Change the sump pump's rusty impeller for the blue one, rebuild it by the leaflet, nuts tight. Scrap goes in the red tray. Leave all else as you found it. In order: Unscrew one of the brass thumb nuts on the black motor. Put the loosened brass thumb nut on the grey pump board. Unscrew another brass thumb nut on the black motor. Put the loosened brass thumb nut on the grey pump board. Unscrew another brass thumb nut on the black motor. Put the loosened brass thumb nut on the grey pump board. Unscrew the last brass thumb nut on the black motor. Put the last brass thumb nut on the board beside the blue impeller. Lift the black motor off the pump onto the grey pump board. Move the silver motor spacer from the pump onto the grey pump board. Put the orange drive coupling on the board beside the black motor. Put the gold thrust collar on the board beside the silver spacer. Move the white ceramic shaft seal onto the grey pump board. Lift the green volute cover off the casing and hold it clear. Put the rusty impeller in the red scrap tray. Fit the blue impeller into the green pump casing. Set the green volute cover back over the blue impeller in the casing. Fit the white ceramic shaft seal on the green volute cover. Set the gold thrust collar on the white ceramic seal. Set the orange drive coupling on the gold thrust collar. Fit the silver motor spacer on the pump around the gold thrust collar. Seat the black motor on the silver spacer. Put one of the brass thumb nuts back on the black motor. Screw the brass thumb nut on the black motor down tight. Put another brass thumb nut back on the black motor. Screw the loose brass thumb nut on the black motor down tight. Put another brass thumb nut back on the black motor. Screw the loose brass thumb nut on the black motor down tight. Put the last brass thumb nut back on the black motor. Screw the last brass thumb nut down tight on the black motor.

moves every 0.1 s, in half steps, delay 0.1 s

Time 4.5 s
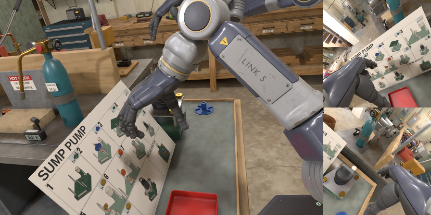C529 R500550471500600500401500512096t515488623i521606624m504606625r487607622l472604602e573543513 L487570355500600500599500488096t515512623i523395624m505394625r488440611l475428608e555569308

Lr501509467l502519458
Ll500501480
Lr500499496l500499494
Lr500500498l500499497
Rr500497501 Lr500500499l501500498
Ri501500500m501500500r500476499l501488505 Ll501500499
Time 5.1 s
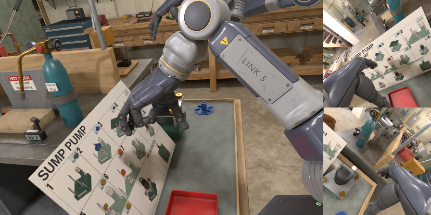C529 R500550471500600500401500512096t515488623i521606624m504606625r487607622l472604602e573543513 L487570355500600500599500488096t515512623i523394624m506394625r490460566l478461561e555569308

Ri502500500m502500500r501442481l504457504
Ri502500500r502442455l507438480
Rr502465452l505453456
Rr501491470l502481458
Rl501499480
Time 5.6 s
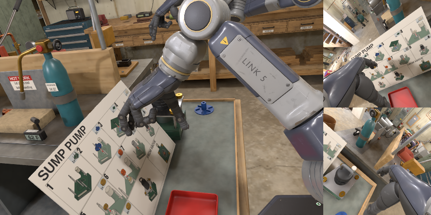C529 R500550471500600500401500512096t515488623i523606624m506606625r489540575l478538573e573543513 L487570355500600500599500488096t515512623i523394624m506394625r490460566l479461560e555569308

Rl500501493
R502506499500504500500t500505501i500491501m500494500r501501495l501501496 L511508505500504500500t500495501i500509501m500506500
R504524493499518502500t500512501i500485501m500488500 L537534523500514500500t500488501i500515501m500512500
R508542486498532501500t500512501i500487500m500488500 L561558540500522500500t500488501i501513500m500512500
R509550484497538503500t500513500i501489500m500488500 L570568547500526500500t500487500i501511500m500512500
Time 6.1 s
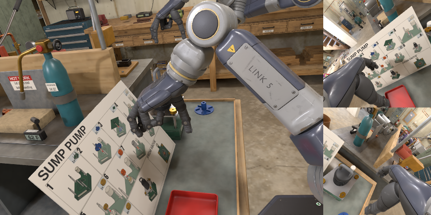C529 R500554470500600499402500521083t515497624i523593625m506597625r490540566l479539559e573544512 L492575358500600500598500481083t515503624i523407625m506403625r490460566l479461560e557572308

R509552484497538503500t500512500i501488500m500488500 L570568547500528500500t500488500i500512500m500512500
R509552484498536501500t500512500i500488500m500488500 L570568547500526500500t500488500i500512500m500512500e567554515
R506550485498536501500t500512500i500488500m501488500 L561560540500522500500t500488500i500512500m500512500
R506550485498538501500t500511500i500495500m501488500e487520480 L535532522500514500500t500489500i500505500m500512500
R507550483498538501500t500509500i500495500m500495500 Lt500491500i500505500m500505500
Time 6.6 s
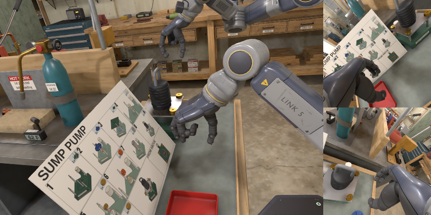C529 R502568466497600497416499554046t515515624i524575625m506578625r491540566l479539559e571553508 L510593370500600500591500459046t515485624i524425625m506422625r490460566l479461560e574587313

R507550483499536504500t500502500m500495500 Lt500498500m500505500
R507552483499536504500t500503500 Lt500497500
R507550483498538501500t500504499i500497499m500496499 Lt500496499i500503499m500504499r500500499l500500499
R509550484498538501500t500501500i500499500m500499500 Lt500499500i500501500m501501500r500499500
R508550486497536503500t500500501e489524472 Lt499500500
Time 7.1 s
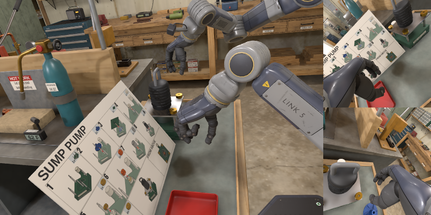C529 R503582462493600496441499581032t515523624i524570625m506570625r491540566l479539559e567560500 L510593370500600500591500458032t515477624i524430625m506430625r490460566l479461560e576588313

R506550485497536503500t500499500e485508479 Lt500501500
R506548485498536501500e479488486
R508542488498532501500e479478492
R506522493499518502500e487486494 L502500501r500501500
R502504499499506502500e495496496
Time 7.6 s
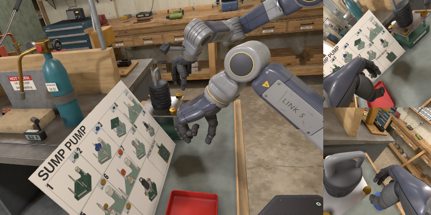C529 R504595458490599497469500595033t515522624i524571625m507571625r491540566l479539559e563561495 L510593370500600500591500459034t515478624i524429625m507429625r490459566l478461559e576588313

hold
hold
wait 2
R502498499 L504498499
R504498499
hold
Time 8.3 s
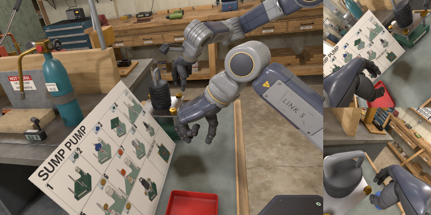C529 R505595458490599497470500595034t515522624i524571625m507571625r491540566l479539559e563561495 L510593370500600500591500459034t515478624i524429625m507429625r490460566l478461559e576588313

hold
R508516500
R514534502
R515538504e517514507
R514534502500498500500
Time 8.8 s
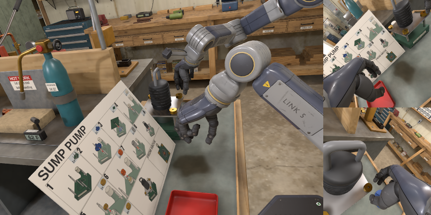C529 R506600458490599497470500595034t515522624i524571625m507571625r491540566l479539559e565563495 L510593370500600500591500459034t515478624i524429625m507429625r490460566l478461559e576588313

R516522482
R511506462
R466498457
R424498468e449474454
R424500510498498499500i501489499e472472488
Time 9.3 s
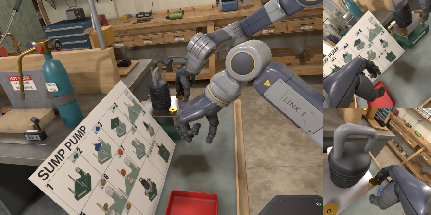C529 R504604453490600498471499596040t515522624i523580626m506574626r491540566l479539559e563565491 L510593371500600500591500458034t515478624i524429625m507429625r490460566l478461559e576588313

R458500554e511486528
R525496567i500499500m500497499e543506554
R578496541i500501500e554520551
R580498483e524522509
R548496441t489509500e486514469
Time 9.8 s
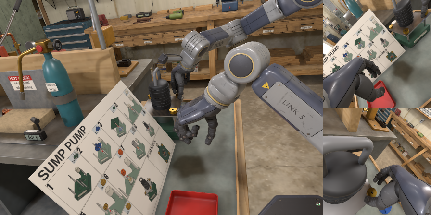C529 R505604461490599497470500595040t521516625i524571625m506571625r491540566l479539559e566563497 L510593370500600500591500459034t515478624i524429625m507429625r490460566l478461559e576588313

R479500434t496504500e455494448
R426502460t499501500e448478450
R423500509i501491499e475478487
R456500554i501493499e511488528
R523498565i500499500e543506554
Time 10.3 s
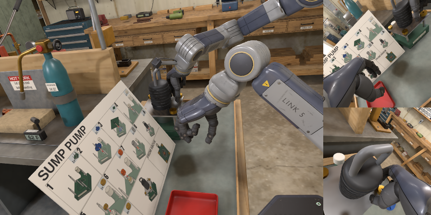C529 R495604458491600497470500595033t515522624i524570625m506571625r491540566l479539559e561561491 L509593370500600500591500459034t515478624i524429625m507429625r490460566l478461559e576588313

R578496539e555520549
R580498483e526522511
R547496443t489509499e485514471
R479500434e455496448
R424502460t500501500e448478450
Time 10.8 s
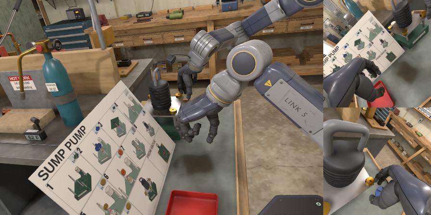C529 R508603454490599497470500595036t515522624i523575626m506571625r491540566l479539559e565565494 L511593371500600500591500458034t515478624i524429625m507429625r490460566l478461559e576588313

R423500509e475476487
R458500554i501493499e513488529
R525498565i500499500e544506552
R578496539e555520549
R580498483i500501500e524522509
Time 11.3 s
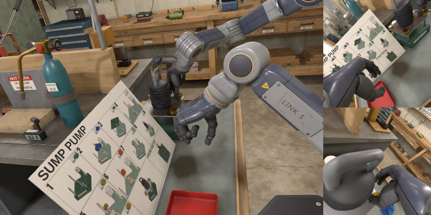C529 R502604461490599496469501595042t525514625i523571625m506571625r491540566l479539559e566564496 L509593370500600500591500459034t515478624i524429625m507429625r490460566l478461559e576588313

R545498442t489509499e483514470
R477498433e453494447
R424500460e448478450
R423500509i501491499e477478487
R458500554t501500500i500494500e513488529
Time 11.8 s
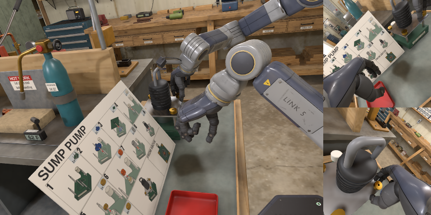C529 R499604453491600497470500596037t514523624i524573625m506577626r491540566l479539559e560563489 L510593371500600499591500458034t515478624i524429625m507429625r490460566l478461559e576588314

R525498567i500499500e543504554
R578498539
R580498483t494501500
R547498443t490508499
R477498433t496504499e454492450
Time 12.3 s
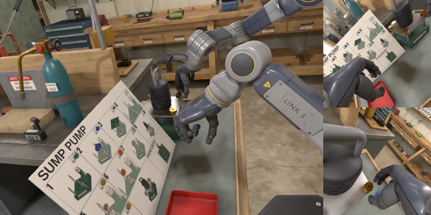C529 R508603456490599497470500595035t516521625i524571625m506571625r491540566l479539559e566566493 L510593370500600500591500459034t515478624i524429625m507429625r490460566l478461559e576588313

R426500460t499501500e447474452
R423502509i501491499e474476489
R456500554i500493499e511488528
R525496565i500499500e543506554
R578496539e555520549
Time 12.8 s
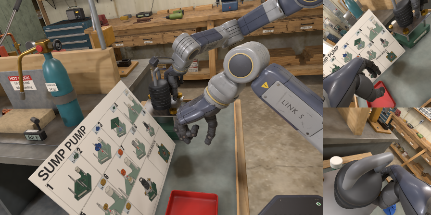C529 R498603460490599497469500595034t520521625i523570625m506571625r491540566l479539559e563563494 L509593370500600500591500459034t515478624i524429625m507429625r490460566l478461559e576588313

R580500483e526522510
R545498442t492509499e486514469
R477500433t497504499e454494450
R426502460t499501500e447478452
R423502509i501491499e477478487
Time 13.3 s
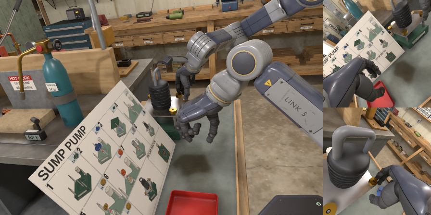C529 R501603453490600498471499596039t515523624i523576626m506578626r491540566l479539559e560564489 L510593371500600500591500458034t515478624i524429625m507429625r490460566l478461559e575588314

R459500555i500493499e513488529
R525496567i500499500e543506554
R578496541e555522549
R579498485e524522509
R542498441t493510498e484512468
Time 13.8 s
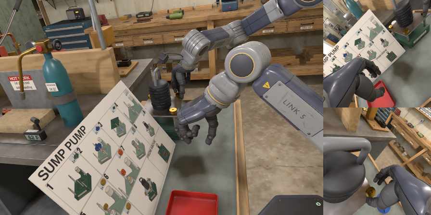C529 R505603461490599497470500595038t517517625i523571625m506571625r491540566l479539559e566564496 L510593370500600500591500459034t515478624i524429625m507429625r490460566l478461559e576588313

R476500431t498503499e453494447
R425502458t500501500e448478450 L498502499500498500500
R424502510t501499500e477478487 L501502504502486501500
R461502557i500494500e513488529 L507500510502472501500
R526496570i500499500e543506554 L515498515500466500500
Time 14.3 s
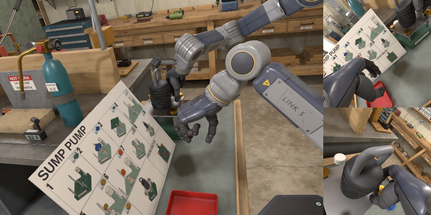C529 R496604455491600497470500595034t515523624i523571625m506572625r491540566l479539559e559563488 L510593371500600500594500466034t515478624i524429625m507429625r490460566l478461559e576588314

R578496541e555520549 L515498519500466500500
R578500483t495502500e524522509 L513500518499466502500
R542500439t492510500e483512470 L512500516498466501500
R476500431t498504500e452492449 L508502515500466500500
R426500460t500501500e447476452 L505504512501466498500
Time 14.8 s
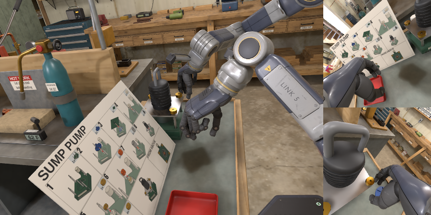C529 R508603454490600497470500595035t515522625i523575626m506571625r491540566l479539559e566566493 L513593376499600500600501498034t515478624i524429625m507429625r490460566l478461559e572590320

R426502510i501490499e477478487 L507504512501466498500
R458500554i500494499e511488526 L509500511500466500500
R508496560i500499500e530500542 L511498512499472502500
R547496538e539512540 L509496519501480502500e460478503
R564498524e541518532 L508496517502482501500e419424456
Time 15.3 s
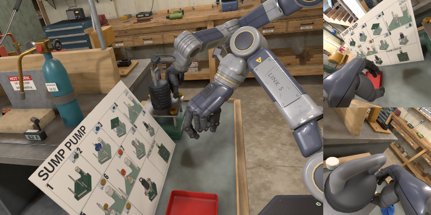C529 R498603461490599496469500595034t520522625i524571625m506571625r491540566l479539559e563562493 L515594379499600501596500527034t515478624i524429625m507429625r490460566l478461559e565589328

R557502506t492502500e528516518 L508500502499484498500e422410445
R538502482t487510499e505510495 L506504493e465450471
R518500472t495506499
R507500483t498501500
Rt501500500 L501498498
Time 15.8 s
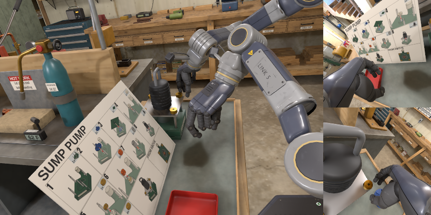C529 R508603459490599497470500595033t513523624i524571625m506571625r491540566l479539559e567566495 L516594381500600500593500536034t515478624i524429625m507429625r490460566l478461559e553575320

hold
hold
hold
R481500493
R465502486t500504500i500496500m500496500
R474502489t500505500i500495500
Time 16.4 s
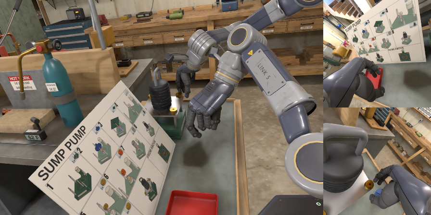C529 R506603458490599497470500595033t515523624i524571625m506571625r491540566l479539559e566565494 L516594380500600500593500536034t515478624i524429625m507429625r490460566l478461559e553575320

R491498495t500505500i500495500m500496500
Rt500504500i500495500m500495500
R502498501t500504500i500494500m500500501
Rt500504500i500499500m500501500
Rt500506498i499496498m500496498
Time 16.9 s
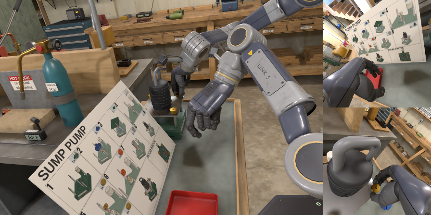C529 R502604457491599497470500595022t515529625i524564626m506567626r491540566l479539559e564565492 L516594380500600500593500536034t515478624i524429625m507429625r490460566l478461559e553575320

Rt501512496i499493497m500493497r500500497l500500497
R502498499500498500500i499493498
R502496499500484500500t502512496i499493498m500493498r500500497
R502494501500472500500i499492498r499500497l501501498
R502492501499480502500t502512497l501501498
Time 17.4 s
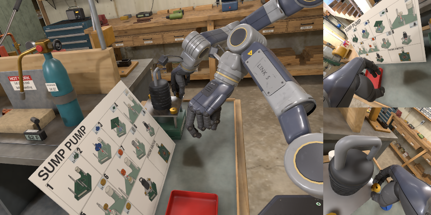C529 R502603456491600496465500594019t515531624i524564625m507566625r491540563l479539556e564565493 L515594380500600500593500535034t515478624i524429625m507429625r490460566l478461559e553575320

Rt502513497r500500497l500500498
R502494499t502514496l500500498e495492503
R502494499500500500500r500501497l500500498
R502492499m499493497l500501498
R502490499t502515495i498491497r500501498l500501498
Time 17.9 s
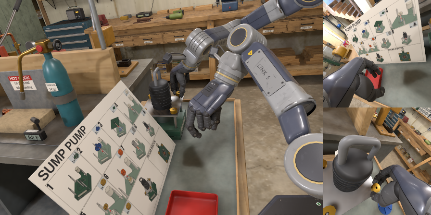C529 R502602456491599495456500590019t515530624i524564625m507565625r490540559l479540553e565563496 L516594380500600500593500536034t515478624i524429625m507429625r490460566l478461559e553576320

R502482499r500501498
R499476502500498500500l500501499
R493474517500488500500t502516495r499501499
R488480534500478500500r499502499 L498500506500498500500
R482504549500472500500m500493497 L487502538501490502500e467478530
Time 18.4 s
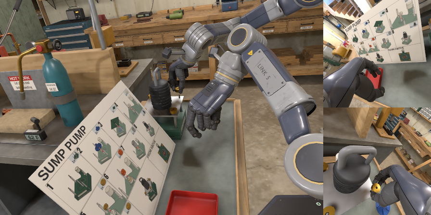C529 R501598458491599495453500588019t515530624i524564625m506565625r490542556l478542551e565561498 L516594380500600500593500535034t515478624i524429625m507429625r490460566l478461559e552576320

R475530557500466500500t502517494i499491497m500492497 L474502571503482503500e440458558
R474544563500464500500t502518494i499490497 L465502588505480504500e439458576
R474546563500464500500 L464504590505478504500e455470587
R475544559499464502500 L465504586505478504500e470478591
R475542559499464502500 L466502584505478504500e480480592
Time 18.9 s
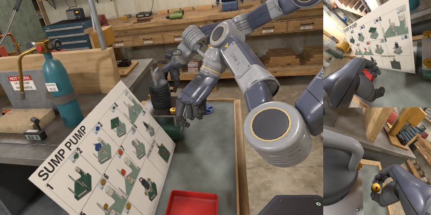C529 R494606475494600492426501567018t515531624i524563625m506565625r490543556l478542551e581561510 L507595401498600503586500552034t515478624i524429625m507429625r490460566l478461559e539566342

R475542557500464500500 L466502584505480504500e486480594
R475544557500464500500 L466504584505480504500e492476593
R473548557499464502500 L466504584505478504500e498470595
R477550552499466502500 L467502578505480505500
R485556537499472502500 L481500546505488504500
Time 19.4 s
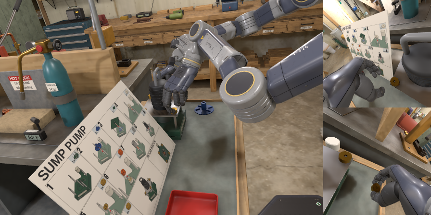C529 R487618490497599490409501541018t515531624i524563625m506565625r490543556l478542551e587560514 L498596423495600506575500566034t515478624i524429625m507429625r490460566l478461559e537561363

R490554520499478502500e493506494
R497532503501486502500
R501508498 L502500492499500502500
hold
L502500499500500500500
